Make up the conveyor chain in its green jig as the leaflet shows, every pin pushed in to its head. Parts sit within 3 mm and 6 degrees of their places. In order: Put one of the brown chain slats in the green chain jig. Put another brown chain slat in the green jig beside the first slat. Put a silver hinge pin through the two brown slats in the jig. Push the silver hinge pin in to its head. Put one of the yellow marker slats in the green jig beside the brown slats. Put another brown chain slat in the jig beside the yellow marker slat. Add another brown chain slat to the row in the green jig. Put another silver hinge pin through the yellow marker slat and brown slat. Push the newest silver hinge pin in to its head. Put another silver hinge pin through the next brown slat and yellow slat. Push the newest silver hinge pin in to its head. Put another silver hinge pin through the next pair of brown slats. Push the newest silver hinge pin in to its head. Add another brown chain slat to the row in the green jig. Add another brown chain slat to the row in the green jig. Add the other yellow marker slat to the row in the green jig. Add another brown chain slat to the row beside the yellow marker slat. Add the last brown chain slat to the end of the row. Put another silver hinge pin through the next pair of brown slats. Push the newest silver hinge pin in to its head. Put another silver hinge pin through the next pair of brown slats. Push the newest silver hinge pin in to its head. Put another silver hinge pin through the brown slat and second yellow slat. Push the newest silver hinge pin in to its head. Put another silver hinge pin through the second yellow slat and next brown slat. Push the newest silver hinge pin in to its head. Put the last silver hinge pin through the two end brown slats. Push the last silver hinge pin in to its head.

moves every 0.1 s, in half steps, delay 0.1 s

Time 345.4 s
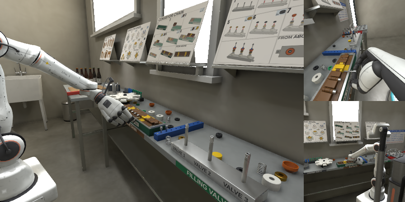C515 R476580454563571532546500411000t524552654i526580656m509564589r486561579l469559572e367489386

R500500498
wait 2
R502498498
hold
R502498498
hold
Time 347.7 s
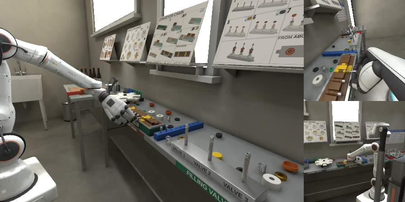C515 R480580456564571529542500409000t524552654i526580656m509564589r486561579l469559572e371489391

R504498501
R504498501500500502500
R504498501
hold
hold
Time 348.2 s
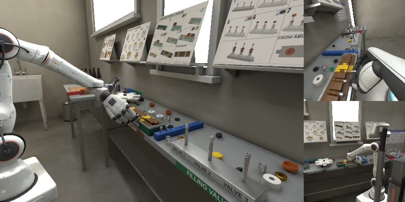C515 R481580457562573528542500409000t524552654i526580656m509564589r486561579l469559572e371489392

hold
hold
hold
Rt501506498
Rt501503499i501497499
Rt500499500i500501500
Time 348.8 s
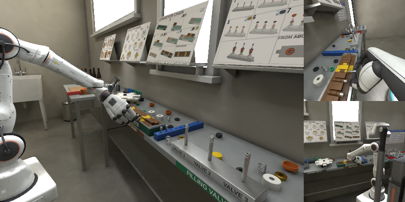C515 R481580457562573528542500409000t524552654i526580656m509564589r486561579l469559572e371489392

hold
Rt500498500i500502500
Rt500498500
R493500495t500496500i499504499
R486498490t500493501i499506500m500498507r500498506l501498505
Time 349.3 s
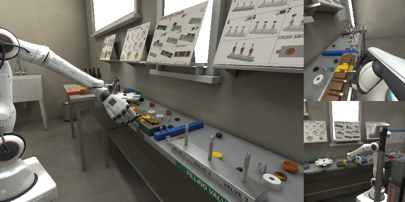C515 R481580457562573528542500409001t524550654i526582657m509564589r486561579l469559572e371489392

R475498484t500493501i499505500m500497510r500498505l500498505
R470498481t500498500m500497511r500497510l501497509
R479498485m500500509r500499506
Rm500501506r500500505l500500504
Rm500500503r500500503l500500503
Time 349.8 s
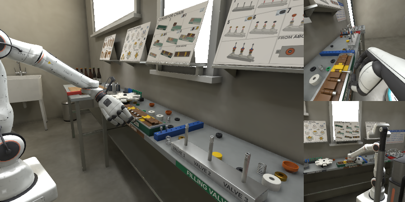C515 R476580454563573528542500409008t524544654i525588657m509561601r486558589l469556581e368489388

Rm500500502r500500503
Rl501500502
Rm500501501r500499502l501500501
hold
R500498500
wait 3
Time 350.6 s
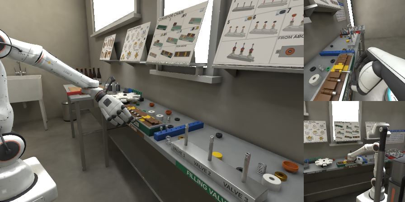C515 R476579454562573528541500409008t524545654i525588657m509562605r486557594l470556584e368489388

R506500491494492509500
R513498481489484520500
R517496481490482522500
R516498487491486520500
R518498497494492511500
